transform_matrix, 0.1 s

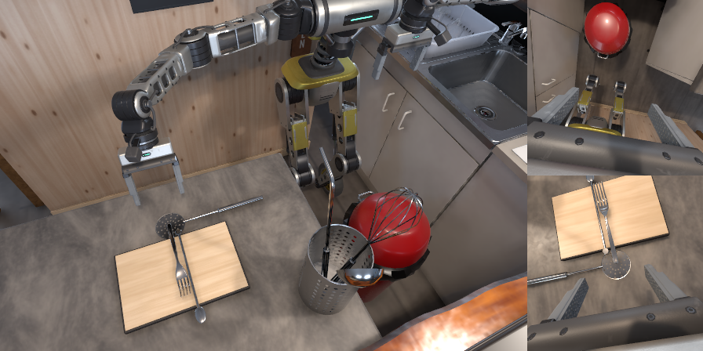R 433 -694 97, 47 -1 -88, -1 -100 0, 90. L 340 -26 217, 0 0 -100, 0 -100 0, 110. Camera 938 -649 759, -56 24 -79, 36 93 3
right matrix: 0.885 -0.013 0.466 0.433 -0.010 -1.000 -0.009 -0.694 0.466 0.003 -0.885 0.097; gripper: 0.090
left matrix: 1.000 0.002 0.000 0.340 0.002 -1.000 0.000 -0.026 0.000 0.000 -1.000 0.217; gripper: 0.110

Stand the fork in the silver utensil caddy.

right matrix: 0.885 -0.004 0.466 0.447 -0.002 -1.000 -0.005 -0.694 0.466 0.003 -0.885 0.081; gripper: 0.050
left matrix: 1.000 0.001 -0.001 0.340 0.001 -1.000 0.000 -0.027 -0.001 0.000 -1.000 0.217
